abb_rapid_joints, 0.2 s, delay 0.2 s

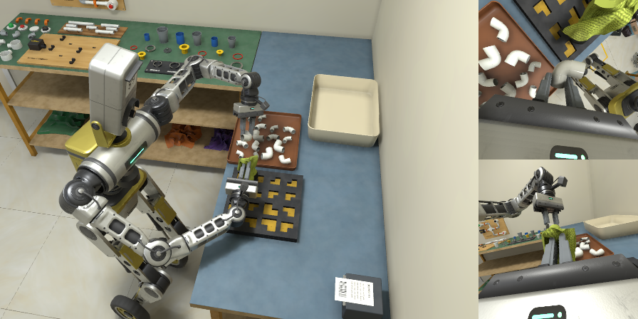R joints 54 0 -70 66 -25 48 -100, 406 228 159, -26 94 21, 97 26 0, 6. L joints 97 96 -85 112 -66 89 -17, 335 381 159, 10 -39 -92, -58 -77 26, 26. Torso joints 360. Base. Camera 855 -704 1292, -31 61 -73, 90 44 -2
T_ROB_R: MoveAbsJ [54.2,0.4,-69.8,65.8,-24.6,47.6,-100.3], vmax, fine, tool0;
T_ROB_R: g_MoveTo 5.8;
T_ROB_L: MoveAbsJ [97.0,96.4,-85.3,112.1,-66.1,88.6,-16.9], vmax, fine, tool0;
T_ROB_L: g_MoveTo 26.5;
Set_torso [360.2];
Set_base [0.0,0.0,0.0];

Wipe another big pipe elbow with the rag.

T_ROB_R: g_MoveTo 4.4;
T_ROB_L: MoveAbsJ [96.5,86.6,-83.8,109.0,-55.6,77.9,-43.8], vmax, fine, tool0;
T_ROB_L: g_MoveTo 0.5;
